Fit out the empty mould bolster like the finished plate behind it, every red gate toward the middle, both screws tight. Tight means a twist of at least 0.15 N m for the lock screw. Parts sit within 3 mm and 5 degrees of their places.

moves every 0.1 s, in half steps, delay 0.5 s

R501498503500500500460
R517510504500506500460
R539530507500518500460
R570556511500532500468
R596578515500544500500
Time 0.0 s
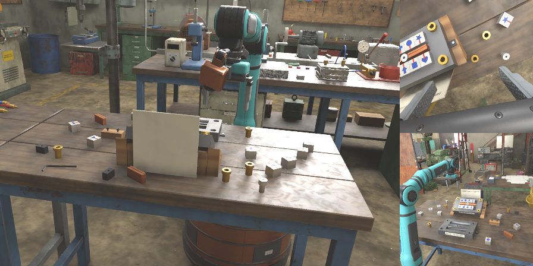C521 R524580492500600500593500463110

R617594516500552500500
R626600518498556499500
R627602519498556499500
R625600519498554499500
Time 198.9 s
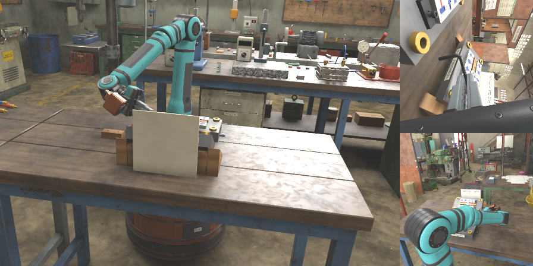C521 R463609560576520439533406510004

R506514506
hold
hold
hold
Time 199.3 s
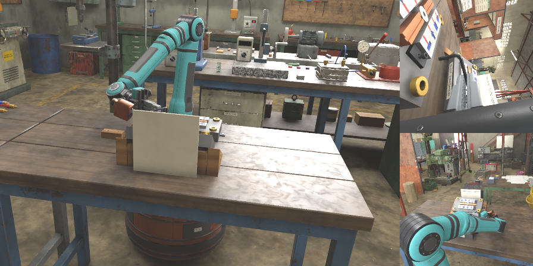C521 R471609569578503437504400501004

R499502502
R501506503497500501500
R501508503
R502508501
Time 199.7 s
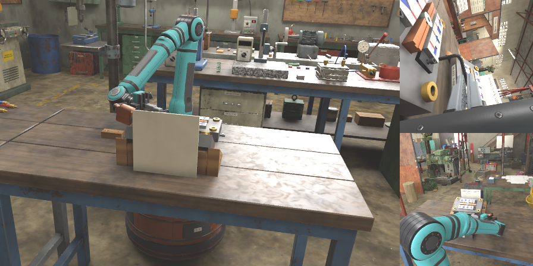C521 R471611570578501437500400499004

hold
R502504501
hold
R501502503
R499502502
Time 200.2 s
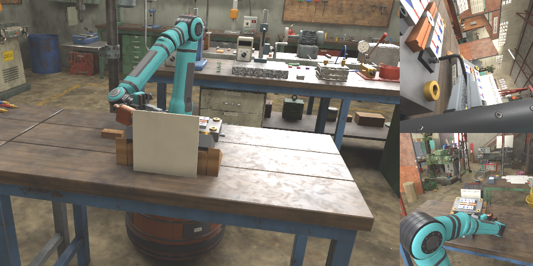C521 R471612570578500437500400500004

R501504503
hold
R501502503
hold
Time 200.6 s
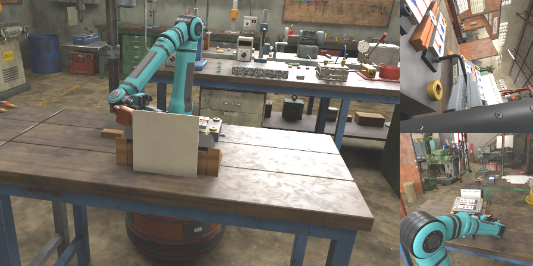C521 R472614570578500437500400500004

R502502501
hold
hold
R502500501501500503519
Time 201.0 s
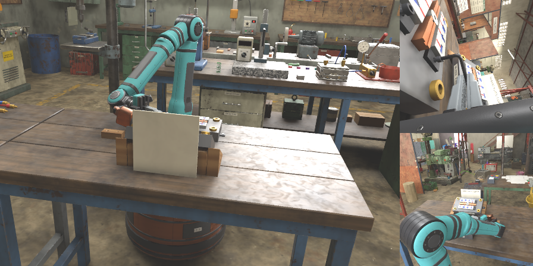C521 R471614570578500437500400500004

hold
R501500503
hold
R497494505501500503500
R489484509506500509500
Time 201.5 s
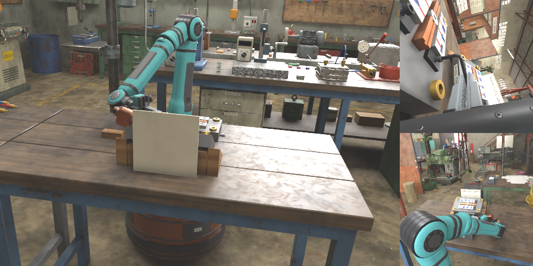C521 R471614570578499437500400500004

R484480513516500523500
R485484512529498543500
R490492508536498554500
R494500501538498557500
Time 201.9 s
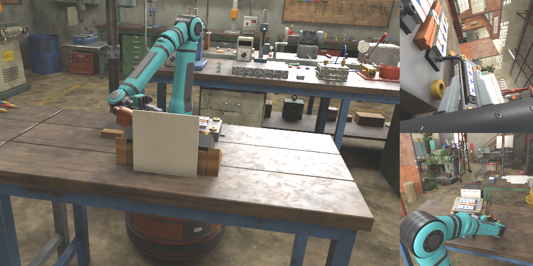C521 R471615570578501437501400500023

R497504501538498557540
R498506499541498561500
R496506499544496566500
R494504498547496570500
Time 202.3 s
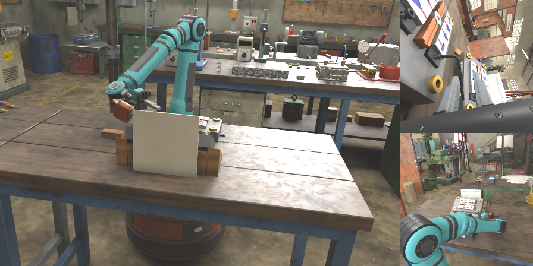C521 R469613571577518439515402490023

R493504500548496571500
R492500502548496571500
R491500503546494567500
R489496502545494562500
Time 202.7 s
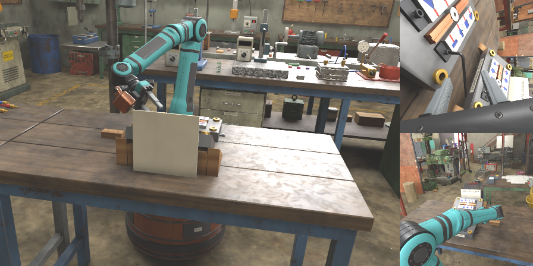C521 R469614571566554448545416470061

R489496502539494553500
R492494502533496544500
R495496504527496535500
R495498504521496529500
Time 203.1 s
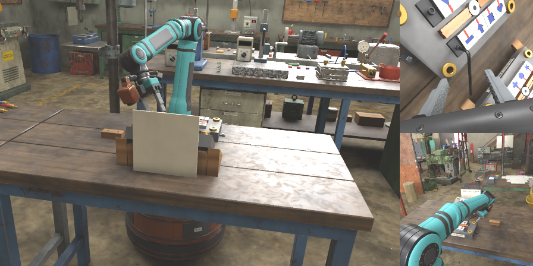C521 R468615571539587469573450453063

R497506505517498521500
R498514503512498515500
R499522502
R501526503
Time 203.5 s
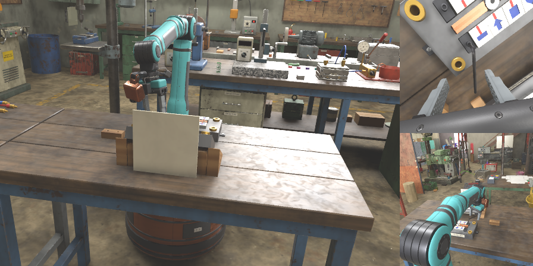C521 R466614571513599490584484448063

R501522503
R501514503
hold
hold
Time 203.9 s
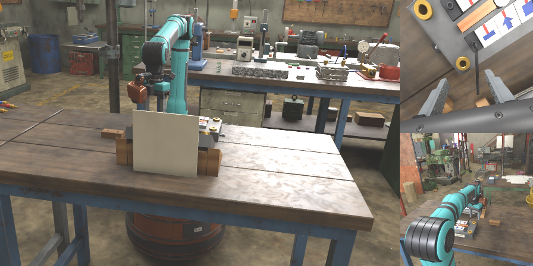C521 R466616571501600499586499449063

hold
R491498506
R482498512
R471498521
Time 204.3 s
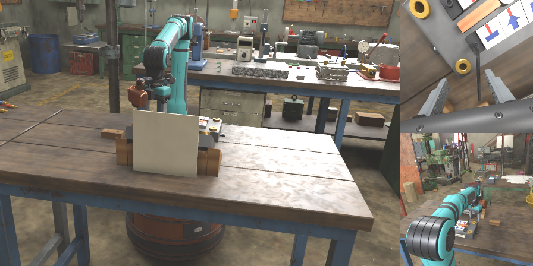C521 R466619571500600500586500449063

R463498533
R461498551
R464498567
R479498580
R499498587
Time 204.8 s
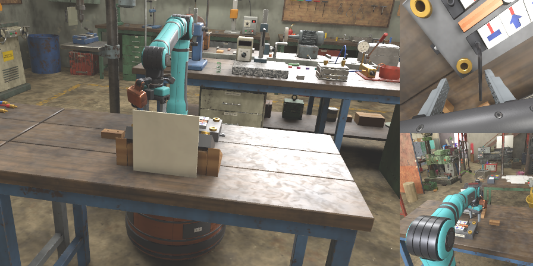C521 R465620572500600500586500449063

R523498583
R544498574
R563498557
R575498539
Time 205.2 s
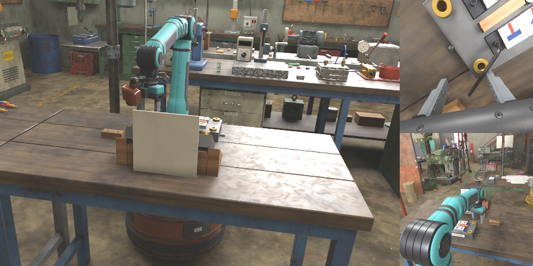C521 R459620578500600500586500449064

R583500517
R584498494
R578498471
R568498449
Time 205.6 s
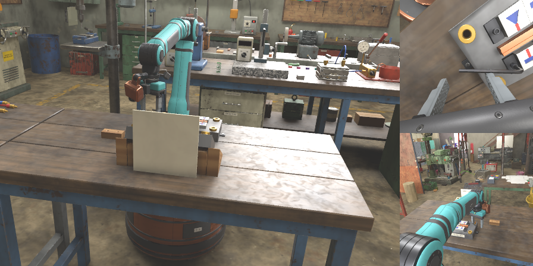C521 R461620592500600500586500449063

R550498433
R531500422
R506500417
R485500419
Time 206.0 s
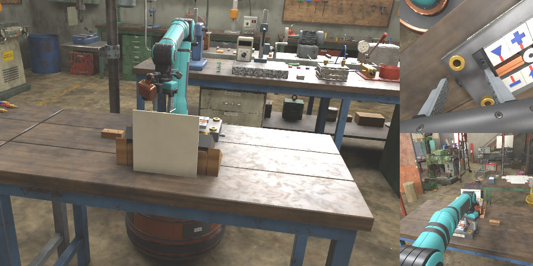C521 R473620596499600500586500449063

R461498430
R442498444
R427498462
R419498481
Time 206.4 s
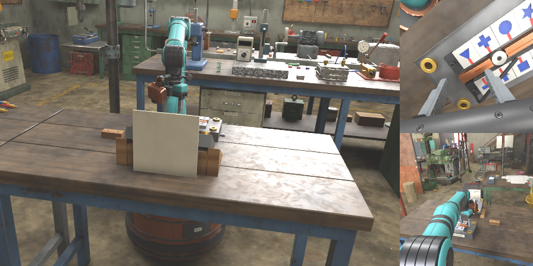C521 R482620586499600500586501449063

R416498506
R420496528
R432498551
R447498568
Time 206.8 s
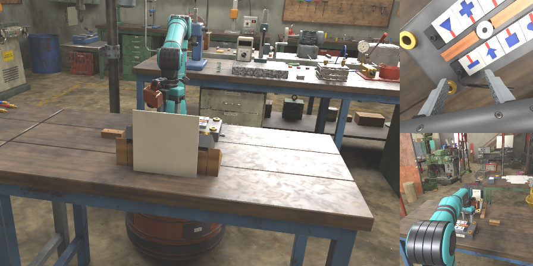C521 R477620574500600500586500449063

R468498580
R489498587
R515498585
R535498580
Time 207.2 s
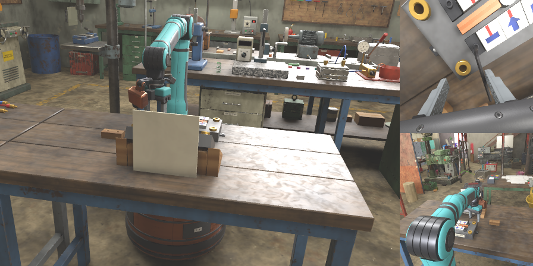C521 R464620573501600500586500449064

R556498564
R570498547
R581500523
R585500502
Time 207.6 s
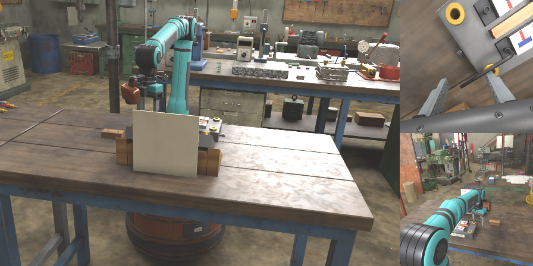C521 R458620582501600500586499449064

R581498477
R572498457
R556498439
R540498426
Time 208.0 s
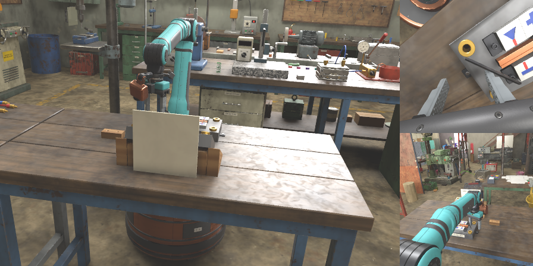C521 R465620595500600500586500449063

R516500419
R493498418
R468500425
R449498436
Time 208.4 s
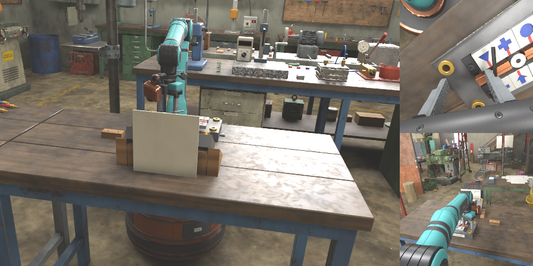C521 R478620593499600500586501449063

R432498454
R421498473
R416498499
R416498520
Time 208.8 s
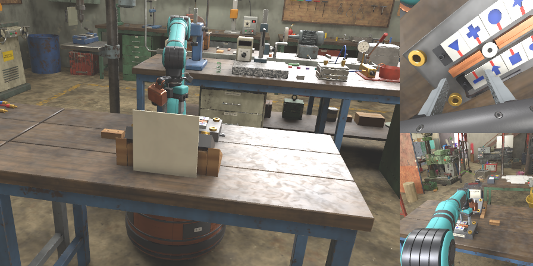C521 R482620580500600500586500449063

R426498544
R440498561
R461498575
R480498583
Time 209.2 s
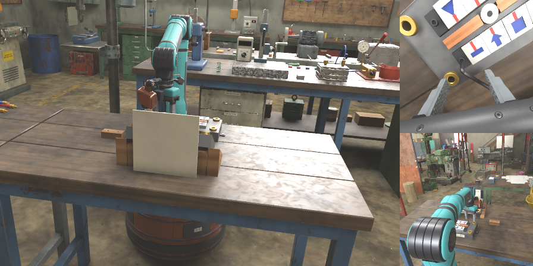C521 R473620572500600500586500449063

R505498585
R527498581
R549498570
R567498555
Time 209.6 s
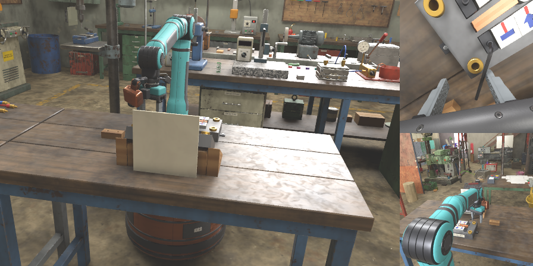C521 R460620576501600500586499449064

R579498534
R583500513
R582498486
R577498465
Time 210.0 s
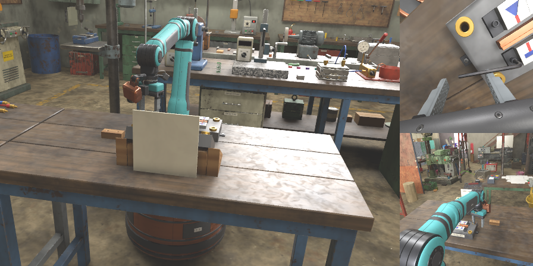C521 R458620588500600500586500449063

R564498444
R547498430
R524500422
R502500419
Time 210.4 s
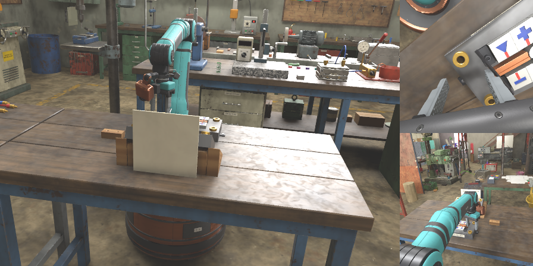C521 R470620596499600500586500449063

R478500422
R458498430
R438498446
R425498464
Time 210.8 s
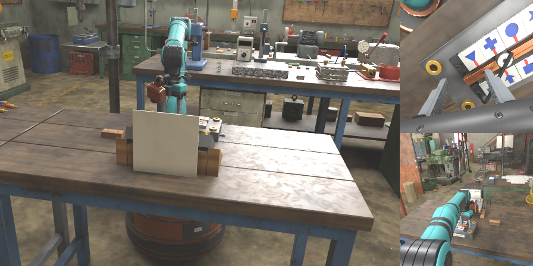C521 R481620589499600500586501449063

R425498486
R432498500
R447496510
R461498515
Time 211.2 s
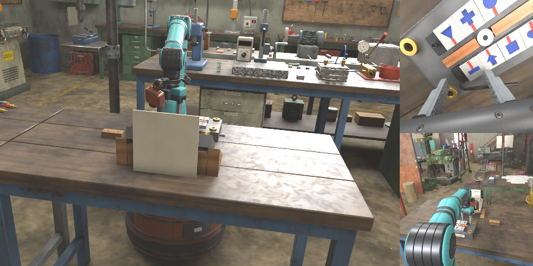C521 R479620576500600500586500449063

R478498511
hold
R495498504
hold
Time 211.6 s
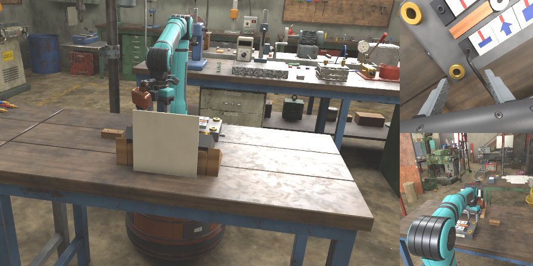C521 R468620571501600500586500449063

hold
hold
R493498507
R485498514
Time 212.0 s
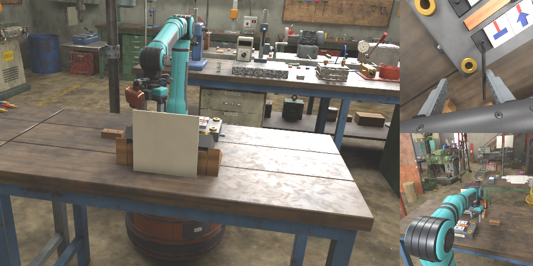C521 R463620573500600500586500449064

R475498529
R472498541
R474498560
R483498575
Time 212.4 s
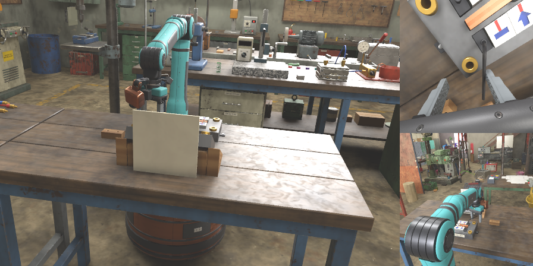C521 R463620573500600500586500449064

R499498584
R520498584
R542498574
R559498562
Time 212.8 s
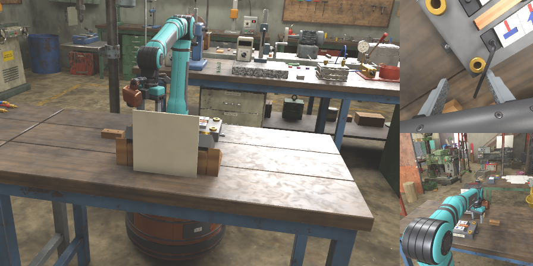C521 R460620576500600500586500449064

R574498540
R583498520
R584498494
R580498475
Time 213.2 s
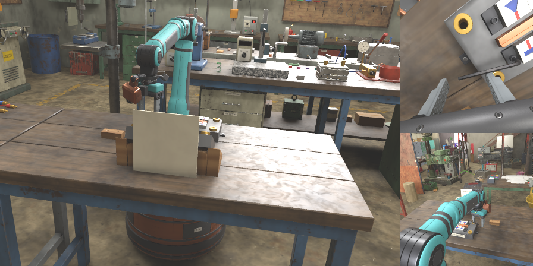C521 R459620588500600500586500449063

R569500452
R554500435
R533498423
R510500417
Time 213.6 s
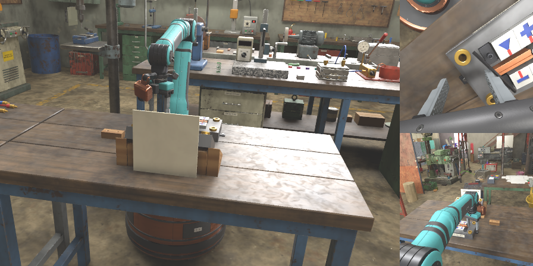C521 R469620596500600500586500449063

R486498421
R464498428
R444498440
R428498456
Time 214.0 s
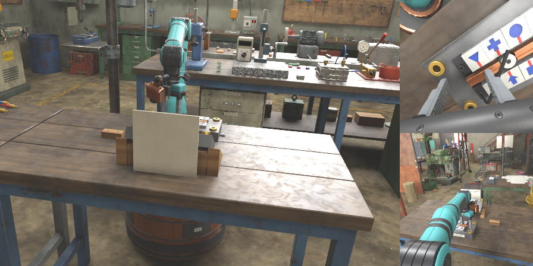C521 R481620590499600500586501449063

R420498479
R416498503
R420498528
R429498548
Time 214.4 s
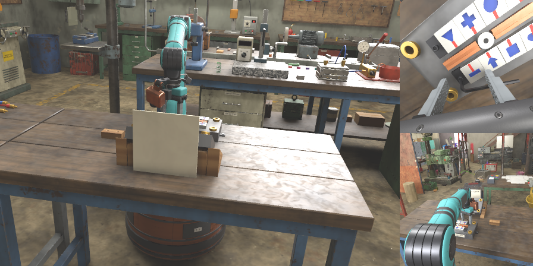C521 R480620577500600500586500449063

R445498567
R463498579
R487498583
R510498584
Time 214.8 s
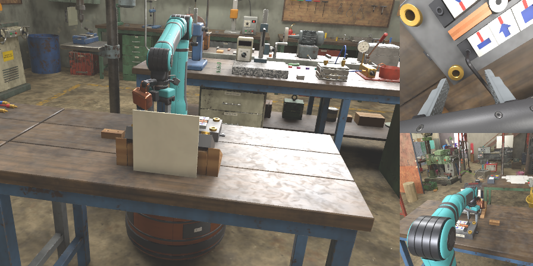C521 R468621571501600500586500449063

R534498578
R553498568
R568498549
R579500529
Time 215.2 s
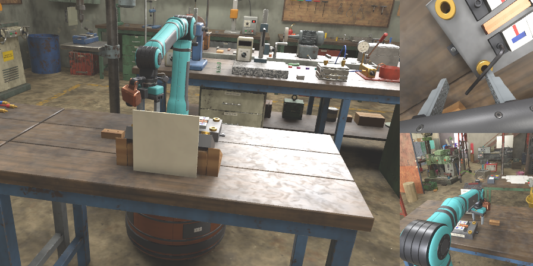C521 R458621580501600500586499449064

R584498504
R584498482
R574498458
R561500442
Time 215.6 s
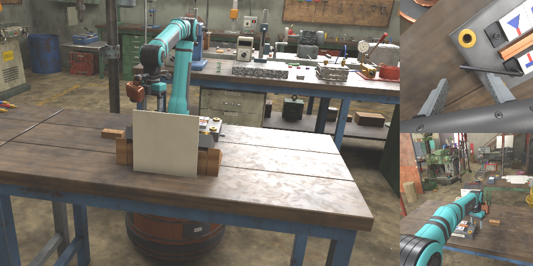C521 R462620593500600500586500449063

R539498428
R521500420
R495498419
R472500423
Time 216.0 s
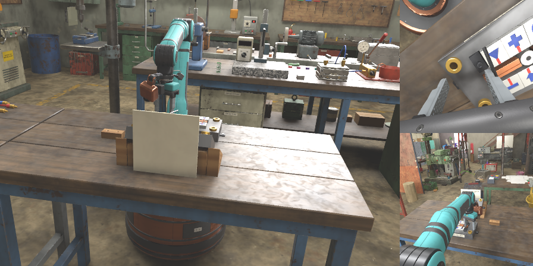C521 R475620595499600500586500449063

R450498435
R435498449
R431498470
R434498487
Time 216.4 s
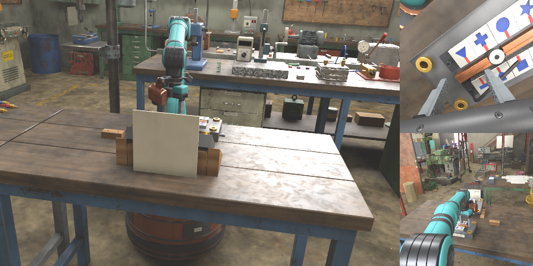C521 R482621584500600500586501449063

R447498500
R459498506
R477498506
R488498504
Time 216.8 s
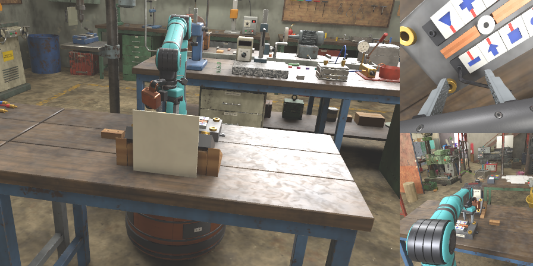C521 R476621573500600500586500449063

hold
hold
hold
R519494496509496497500
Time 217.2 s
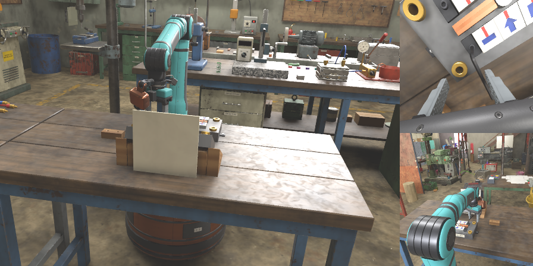C521 R467621571500600500586500449063

R537492491518490491500
R547492488523488487500
R544494489522488489500
R531492494516492491500
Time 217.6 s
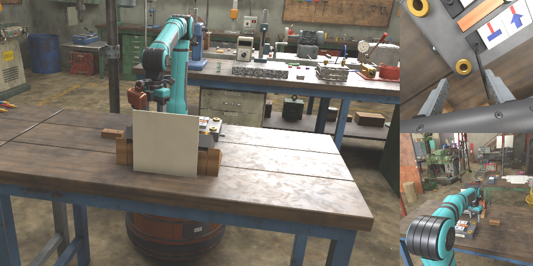C521 R465621571500600500586500449063

hold
hold
R501498503500500500460
R499498502500500500460
